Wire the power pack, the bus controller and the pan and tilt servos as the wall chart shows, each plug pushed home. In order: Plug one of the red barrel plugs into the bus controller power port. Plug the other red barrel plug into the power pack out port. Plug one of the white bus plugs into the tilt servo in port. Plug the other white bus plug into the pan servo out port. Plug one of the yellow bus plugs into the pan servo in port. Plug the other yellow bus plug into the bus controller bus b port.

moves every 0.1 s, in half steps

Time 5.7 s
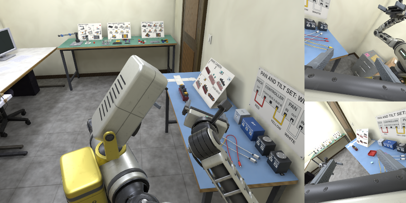C530 R542590388526517595591528470110e561635304 L496639463568518429434474430110e423683470

hold
B500500503
B500500509
B500500519
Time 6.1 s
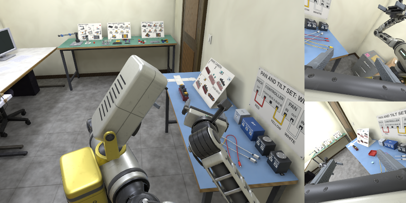C530 R541590390524517596592528472110e562635305 L494639464569518430435474429110e422683470

B500500529
L498500500 B500500539
B500500547
R498500502 B500500555
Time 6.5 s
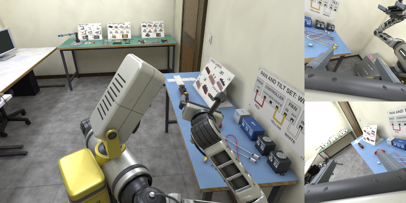C530 R537590401512517598595528483110e567635317 L482639468577518439444474421110e411683466

B500500562
B500500568
L498500500 B500500573
B500500577
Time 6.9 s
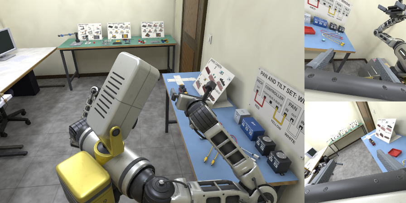C530 R528590418492517598596528503110e575635341 L460639472588518456461474412110e392683456

B500500580
B500500582
B500500583
B500500583
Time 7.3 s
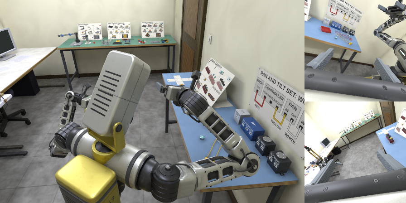C530 R513590434468517593592528526110e577635371 L433639471596518479484474405110e371683439

B500500581
R500500500 B500500578
B500500573
B500500568
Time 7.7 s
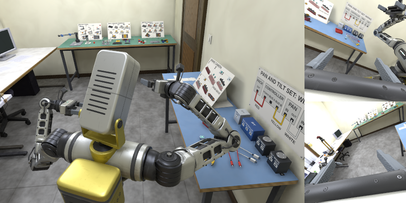C530 R497590445450517585585528544110e572635400 L412639465598518499503474404110e356683418

B500500562
B500500555
B500500547
L502500502 B500500539
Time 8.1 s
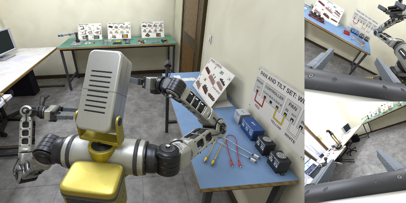C530 R482590452436517575576528559110e564635419 L395639456597518517521474406110e349683401

R502500500 B500500530
B500500520
R502500500 B500500510
R502500500 B502500503
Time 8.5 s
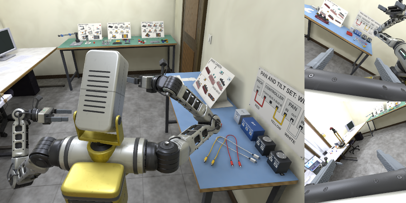C530 R478590454432517571573528563110e560635427 L390639453596518521526474407110e346683395

B509500500
B518500500
L501502504 B528500500
B537500500
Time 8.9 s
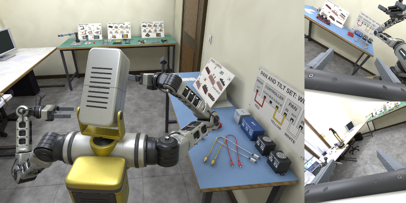C530 R479590462432517571573528563110e561635433 L391639462596518521526474407110e347683402

B545500500
B551500500
B557500500
B562500499
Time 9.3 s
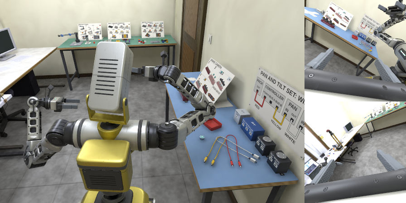C530 R480590481432517571573528563110e562635454 L392639481596518521526474407110e348683423

B567500499
B570500500
B571500500
R500500500 B571500500
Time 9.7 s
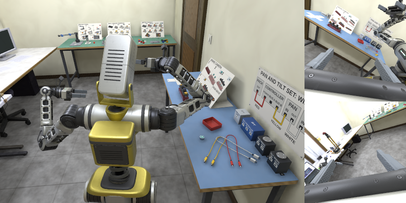C530 R482590511432517571573528563110e564635484 L394639511596518521525474407110e350683452

B570500500
B568500500
B564500499
B560500499
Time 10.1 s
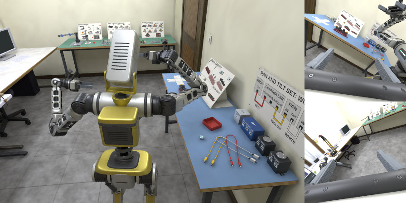C530 R484590540432517571573528562110e566635512 L396639540596518521525474407110e352683481

B554500500
B548500500
B540500500
B532500500
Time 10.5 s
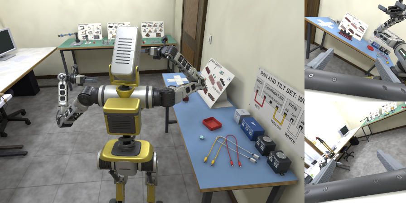C530 R486590563432517571573528562110e568635533 L398639563596518521525474407110e354683502

B523500500
B514500500
B506500499
B501500497
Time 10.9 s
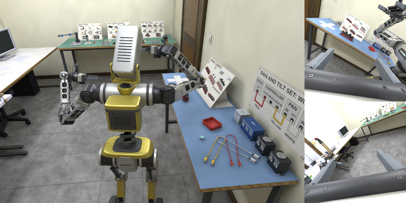C530 R486590568432517572573528562110e568635540 L398639568596518521525474407110e354683509

B499500492
B500500486
B500500479
L502500502 B501500474
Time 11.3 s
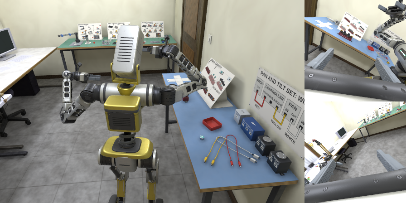C530 R489590566435517574575528560110e571635536 L402639570597518517522474406110e355683513

B501500469
R502500500 B500500464
B500500458
B500500453
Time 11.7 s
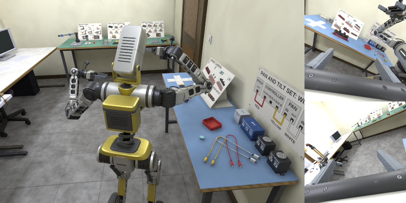C530 R500590562445517582582528550110e576635524 L414639576598518505510474404110e360683524

B500500448
B500500444
B500500439
B500500435
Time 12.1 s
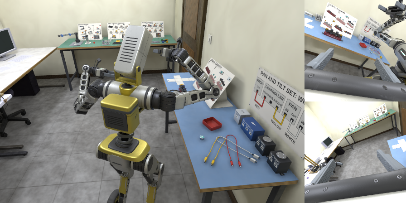C530 R514590554460517590589528535110e582635504 L431639583598518488493474404110e369683540

B500500431
L502500500 B500500428
B500500425
B500500422
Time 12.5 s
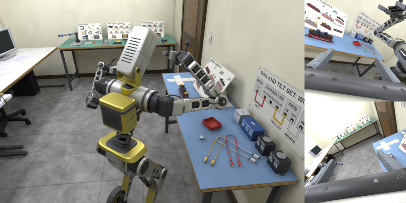C530 R529590540480517596595528515110e584635477 L455639586593518467473474407110e384683558

B500500420
B500500417
B500500416
B500500414
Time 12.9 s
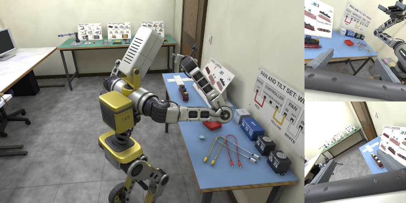C530 R542590521504517598596528491110e580635447 L481639584582518446451474417110e405683574

R500500498 B500500413
B500500412
B500500412
B500500413
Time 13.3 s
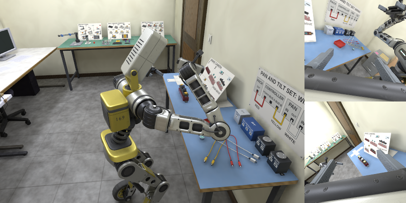C530 R550590498529517594590528467110e568635417 L508639575565518426431474433110e432683585

B500500413
B500500414
B500500415
B500500417
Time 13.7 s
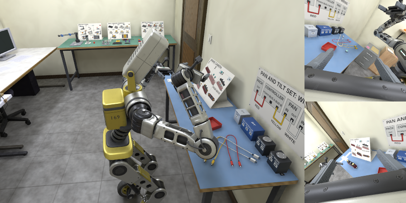C530 R552590475552517584579528445110e549635391 L531639560544518412416474452110e459683588

B500500419
B500500421
B500500424
B500500427
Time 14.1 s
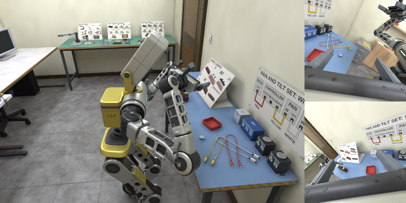C530 R549590454570517569564528428110e526635373 L547639541523518404407474473110e485683585

B500500431
B500500434
B500500438
B500500443
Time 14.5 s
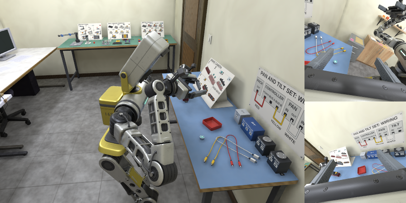C530 R542590437582517555549528417110e504635362 L558639523504518402404474491110e506683578

R502500502 L500500502 B500500448
B500500452
B500500456
B500500462
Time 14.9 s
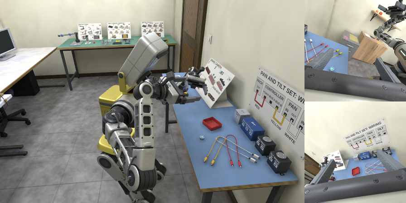C530 R537590427588517544538528412110e486635357 L563639511492518402404474503110e520683570

B500500467
B500500473
B500500478
L498500502 B500500484
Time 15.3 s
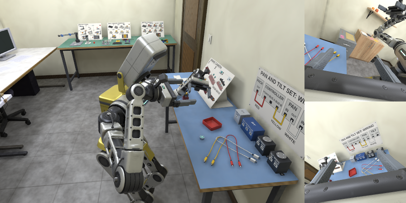C530 R532590421592517536530528409110e476635355 L565639501483518403404474512110e527683565

R500500502 B500500490
hold
hold
hold
hold
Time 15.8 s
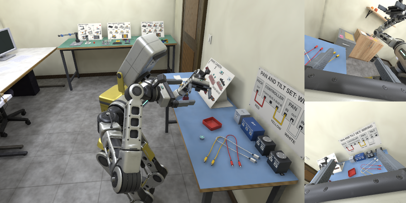C530 R531590420592517535529528409110e474635355 L565639501482518403404474513110e528683564

R505520495497500505500 L510490486504500497460
R512544488492502510500 L523484469509502494460
R518566478488502514500 L538490451513504494460
R522578476487502517500 L548504437515504491460
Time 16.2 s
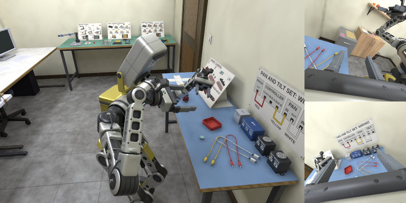C530 R533598418591524533527525407110e471639354 L569637495481524405404476513053e535677564

R524586473485502519500 L552522430516504489471
R524588473485504519500 L554536427516502489500
R522588474485504521500 L552548428518502489500
R522586474487504521500 L550556428518502489500e540492450
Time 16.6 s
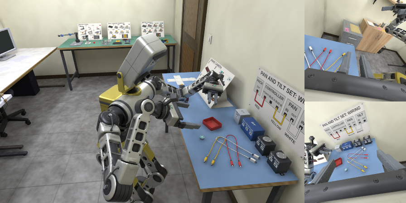C530 R538616412587540528522518404110e466646353 L580643479480537409403482513024e546671559

R521586472487506521500 L548562430518502489500
R521588472485506521500 L545564431516502489500
R521588472485506521500 L543568433516502489500
R521586472488506523500 L539570434518502489500
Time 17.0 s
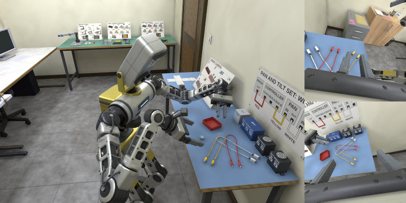C530 R543635406581555519516511402110e462651354 L590657465482550415402488514024e553670548

R521586472488506523500 L537574434518500489500
R521586472488506523500 L533576437518500489500
R520586474488508523500 L530580440518500489500
R520580474489508520500 L526584442518500489500
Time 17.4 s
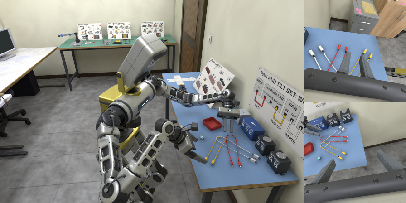C530 R548653400571569510510504401110e463654355 L597673452485562423401493513024e557670537

R516568477491506518500 L521586445517500491500
R511552482492504514500 L516584450517500491500e499512451
R506528491 L509574460515500491500
R502508498498502502500 L505556471511500492500
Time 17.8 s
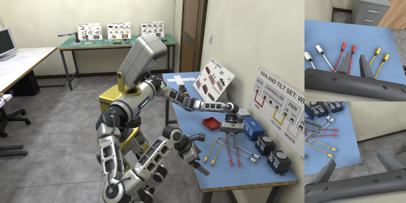C530 R550664397564576504506500400110e464657356 L601688442489571430401498513024e557672527

L503530485
hold
R500500500
hold
L500502500
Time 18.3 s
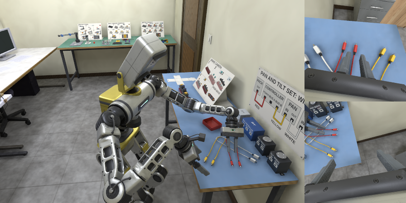C530 R550665397564577503506500400110e464657356 L601694439491573433401500513024e557672526

L499508492
L497518482
L495526474
L495532470
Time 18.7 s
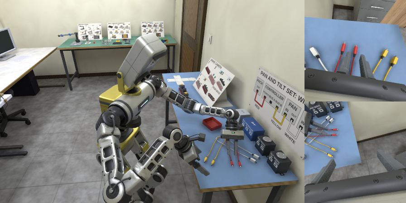C530 R550665397564577503506500400110e464657356 L601696437491573433401500513024e557673523

L495532470502500500500
L495528474
L497518482
L498512488
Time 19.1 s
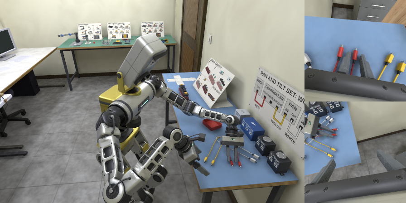C530 R550665396564577503506500400110e464657356 L600703431491574433401500514024e556674519

L499506494
hold
hold
L500500502500500500476
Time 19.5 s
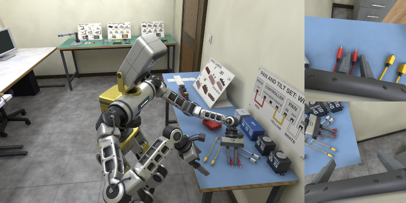C530 R550665397564577503506500400110e464657356 L600704430491574433401500513024e556674519

hold
hold
hold
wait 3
Le512484512
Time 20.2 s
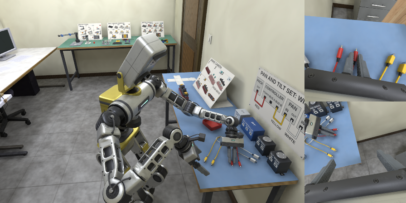C530 R550665397564577503506500400110e464657356 L600704430491574433401500513011e556674519

Le520472523
L502498500e523466524
Le520468521
L500500500e520466519
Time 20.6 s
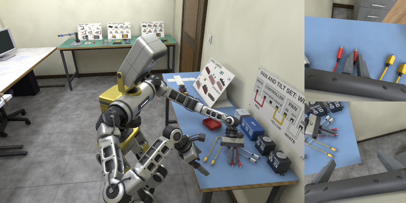C530 R550665397564577503506500400110e464657356 L600704430491574433401500513011e560668523

Le517466517
Le517466513
hold
hold
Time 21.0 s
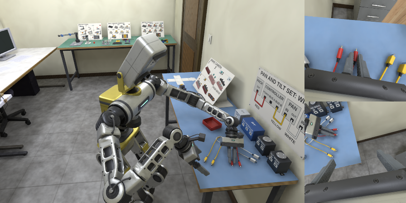C530 R550665397564577503506500400110e464657356 L600704430491574433401500513011e563662526

hold
L500486502
L500470502500498500500
L503450506500490500500
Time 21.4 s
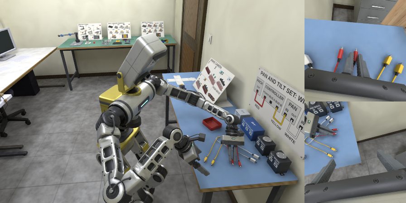C530 R550665397564577503506500400110e464657356 L600701430491574433401500513011e564661527

L506440509500480500500
L509432515500470500500
L510434523500464500500
L512438534498462500500
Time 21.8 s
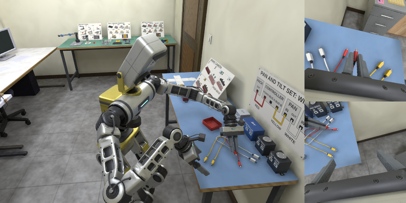C530 R550665397564577504506500400110e464657356 L602687434505574433400500493011e565655534

L514444542498460500500
L515450552500460500500
L516458558500460500500
L518466564500460502500
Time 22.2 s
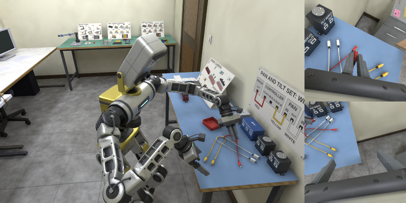C530 R550665397564577504506500400110e464657356 L605677444525573437407500464011e564650545

L520472567500460502500
L521480571500462500500
L521486573500462500500
L524494575500460500500
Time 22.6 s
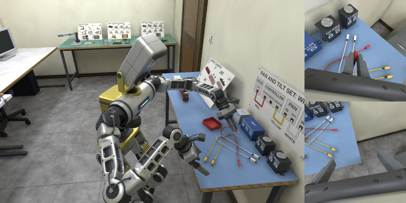C530 R550665397564577504506500400110e464657356 L610671462543573448423500436011e561647555

L526498575500460500500
L525504573500460500500e484486533
L527510572502460502500
L527516572502460500500
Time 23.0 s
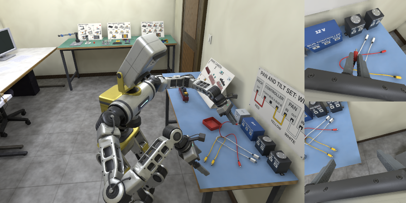C530 R550665397564577504506500400110e464657356 L615673477556574463445500416011e557645562

L529522572500460500500
L530526568500460500500
L532534563500460500500
L533540557500460500500
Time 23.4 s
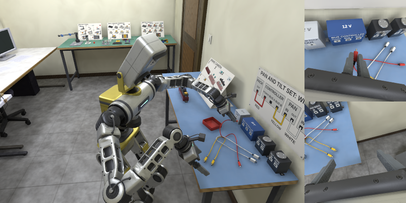C530 R550665397564577504506500400110e464657356 L622679491565574481472500404011e554646566

L535546551500460500500
L536552542502462500500
L535554534502462500500
L529546525500468500500
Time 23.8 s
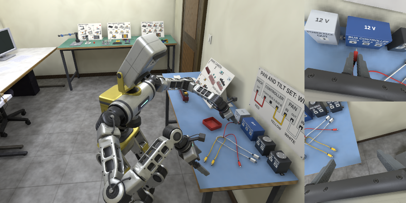C530 R550665397564577503506500400110e464657356 L629690500567574500500500400011e555650563

L521536517500476500500
L512520510500486500500
hold
hold
hold
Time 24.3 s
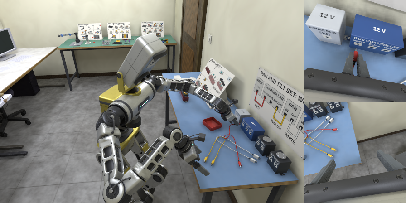C530 R550665397564577503506500400110e464657356 L631693502567574506509500400011e556653560

L506504499
L512506498
L516506497
L518504499
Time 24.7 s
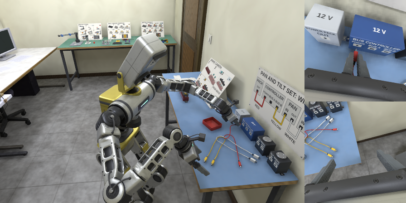C530 R550665397564577503506500400110e464657356 L634694501567574506509500400011e557653559

L518504501
L516502501
L514500501
L514498501
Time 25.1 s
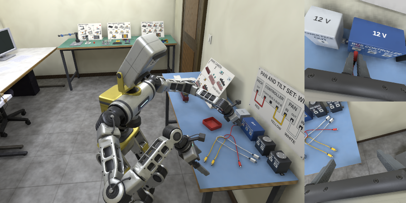C530 R550665397564577503506500400110e464657356 L636695502567574506509500400011e558654557

L516498501
L521498502
L521498502
L523498502
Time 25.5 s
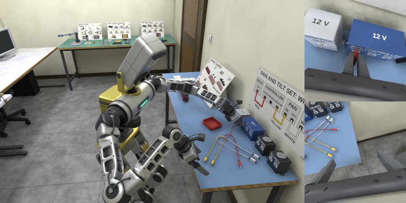C530 R550665397564577503506500400110e464657356 L638695502566575506509500400011e558654556

hold
hold
hold
L508500501500500498500
L502500502500500500513
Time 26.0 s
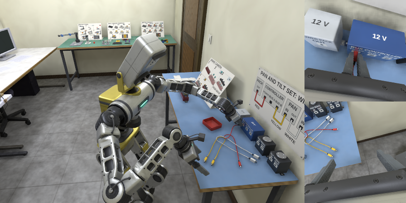C530 R550665397564577503506500400110e464657356 L638695502566575506509500400011e558654556

hold
hold
L498500498
hold
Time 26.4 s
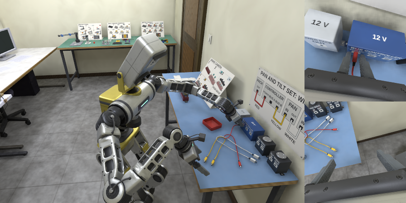C530 R550665396564577503506500400110e464657356 L639695502566575506509500400024e558653556

L490490500
L484478499500502500500
L477464496500506500500e497480519
L472456493500512500500
